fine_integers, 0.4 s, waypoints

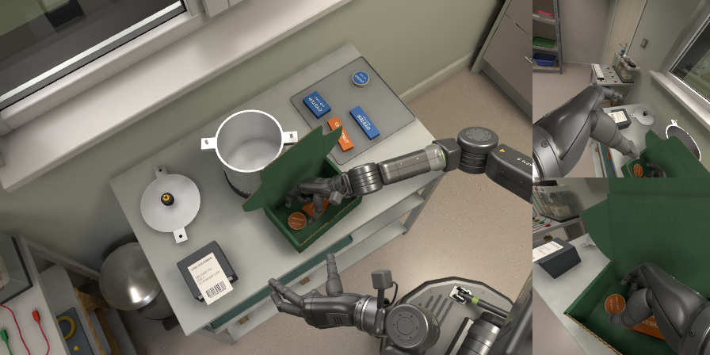R 631 37 65, 6 60 -80, 100 -8 1, 42, tips 15 7 125, 14 85 126, 6 44 72, -10 39 62, -22 40 56. L 485 221 412, 74 -38 -56, -48 -88 -2, 96, tips 15 12 123, 24 -105 124, 6 -106 125, -10 -40 67, -21 -39 59. Base. Camera 366 349 1294, 30 -26 -92, -81 -58 -10
63071,3682,6479,-19330,-17859,-6629,4229,1500,712,12481,1447,8495,12564,610,4388,7160,-956,3914,6176,-2177,3962,5565,48481,22068,41201,25174,-6566,13509,9600,1507,1228,12299,2395,-10541,12434,593,-10621,12529,-999,-4016,6653,-2102,-3867,5938,0,0,0

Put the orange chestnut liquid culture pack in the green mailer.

59539,-2478,11313,-18269,-20644,-5586,4175,1488,779,12483,1450,8517,12563,611,4363,7379,-962,3948,6491,-2140,3943,5906,48507,22052,41174,25184,-6577,13509,9600,1504,1199,12309,2357,-10557,12428,549,-10622,12529,-1010,-4054,6613,-2073,-3868,5939,6,24,0
